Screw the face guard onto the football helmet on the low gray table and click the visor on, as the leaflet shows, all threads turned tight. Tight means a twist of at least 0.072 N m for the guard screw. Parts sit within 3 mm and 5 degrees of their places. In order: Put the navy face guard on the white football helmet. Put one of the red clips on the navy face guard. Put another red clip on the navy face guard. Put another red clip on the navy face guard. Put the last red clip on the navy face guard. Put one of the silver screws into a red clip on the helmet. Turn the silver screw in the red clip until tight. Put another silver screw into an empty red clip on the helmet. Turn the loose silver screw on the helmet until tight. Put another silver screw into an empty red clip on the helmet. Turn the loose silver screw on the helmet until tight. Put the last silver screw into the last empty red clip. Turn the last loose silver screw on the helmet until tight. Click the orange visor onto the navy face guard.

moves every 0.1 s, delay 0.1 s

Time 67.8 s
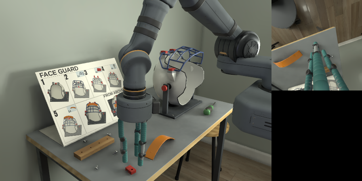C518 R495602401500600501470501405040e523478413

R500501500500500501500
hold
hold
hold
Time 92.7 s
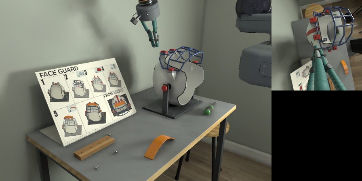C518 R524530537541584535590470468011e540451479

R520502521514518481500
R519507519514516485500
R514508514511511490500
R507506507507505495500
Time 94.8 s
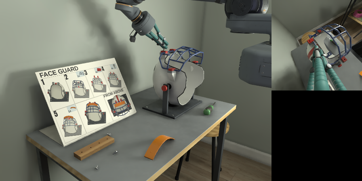C518 R533534546567564536570462439011e528472484

R500502500
R500500500
hold
hold
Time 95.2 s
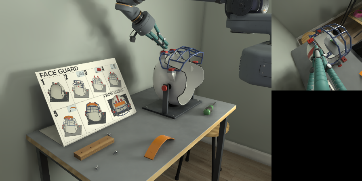C518 R533534546567565536570462439011e528472484

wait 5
R499501499
R499502499
hold
hold
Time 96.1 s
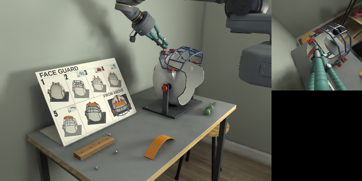C518 R533534546567564537570462439011e528472484

hold
R499502499
R498502499
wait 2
R498501499
hold
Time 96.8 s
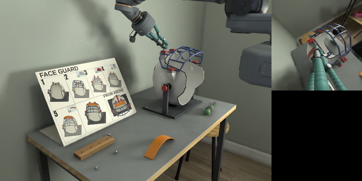C518 R533534546567564536569462439011e527472483

R498501499
R499501500
hold
R500501500
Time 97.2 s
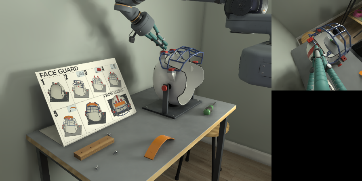C518 R532535545567565536570462439011e527473483

hold
R499501500
hold
hold
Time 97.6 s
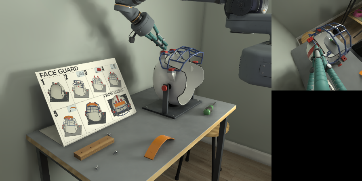C518 R532535545567564536570462439011e527473483

hold
R500501500
R500502500
R499502500
hold
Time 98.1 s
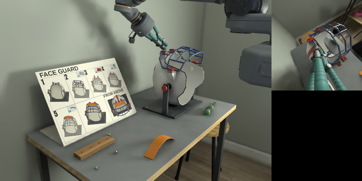C518 R532536545567564537570462439011e527473483

hold
R498502499
hold
R498501499
R497501499
R497502498
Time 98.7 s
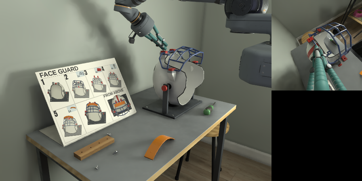C518 R532536545568564536569462439011e527474483

R496501498
hold
R496502498
R496501498
